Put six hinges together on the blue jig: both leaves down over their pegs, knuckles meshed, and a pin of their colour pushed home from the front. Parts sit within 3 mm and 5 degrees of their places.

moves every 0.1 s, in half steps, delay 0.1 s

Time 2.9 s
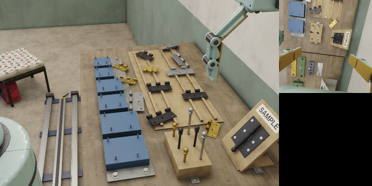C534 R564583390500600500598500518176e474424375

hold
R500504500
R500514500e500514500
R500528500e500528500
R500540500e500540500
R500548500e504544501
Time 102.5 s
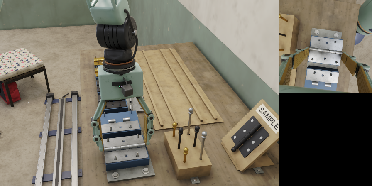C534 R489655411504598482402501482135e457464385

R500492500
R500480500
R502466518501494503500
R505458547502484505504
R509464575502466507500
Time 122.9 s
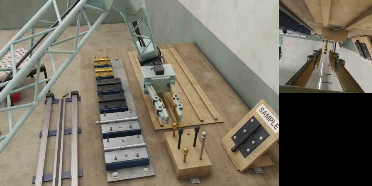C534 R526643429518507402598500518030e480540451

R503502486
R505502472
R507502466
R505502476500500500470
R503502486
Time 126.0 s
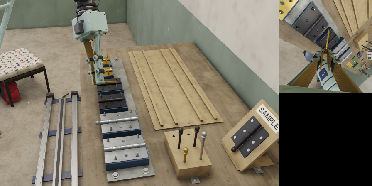C534 R459639481516583446566451443013e431495436

R402516584552540495500
R404516585551540496500
R404518585552542499500
R410522585549538502500
R421530585541532505500
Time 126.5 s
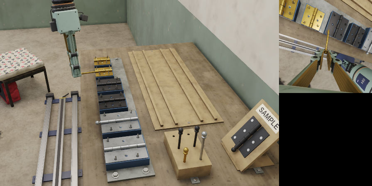C534 R433644503511598481535478409013e418486429

R455542575528522507500
R492548557517512505500
R518538535511506504500
R526516517
R519502506
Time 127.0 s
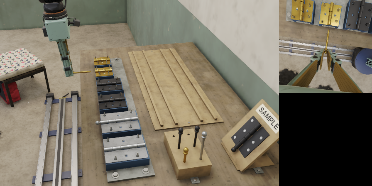C534 R425654520507600500518499402013e416489433

hold
hold
hold
hold
R504502500
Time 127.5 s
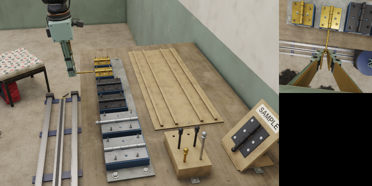C534 R426654520507600502518500402013e416489433

R509502499
R513500501
R512498503
R512500503
R510502502
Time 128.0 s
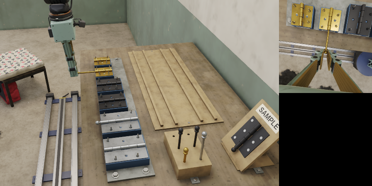C534 R429654521507600502518500402013e418489433

R506500500
hold
hold
hold
R512500503
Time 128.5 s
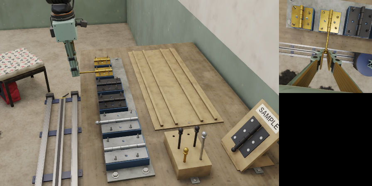C534 R430654521507600502518500402013e419490433

R526500506
R546500508
R560500511
R560500511
R548500510501500498500
